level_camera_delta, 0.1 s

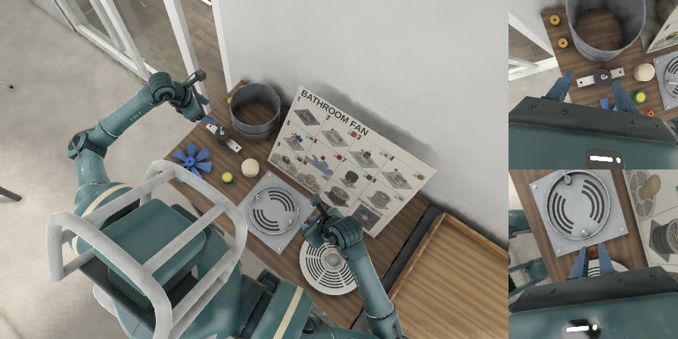R 120 968 229, -31 90 31, 72 0 70, 18. L -177 909 580, 45 88 18, 37 0 -93, 71. Base. Camera 1051, -3 92 38, 100 4 0

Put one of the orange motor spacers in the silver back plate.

R466508517500499500482 L500500500500500500500 B500500500
